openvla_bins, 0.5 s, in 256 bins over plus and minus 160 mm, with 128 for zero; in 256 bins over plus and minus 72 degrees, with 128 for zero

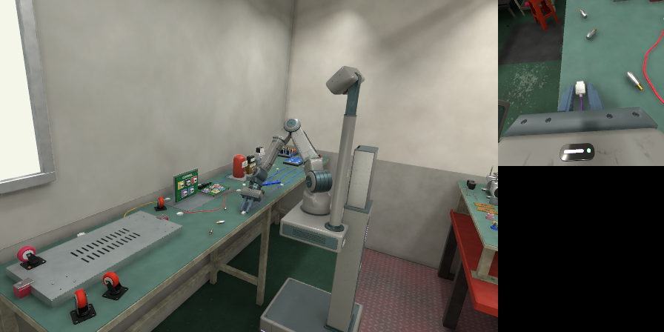R -23 231 1526, -38 80 -47, -88 -16 44, 24. Base. Camera 658, 6 -96 -28

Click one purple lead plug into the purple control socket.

130 119 128 128 128 128 0 128 128 128
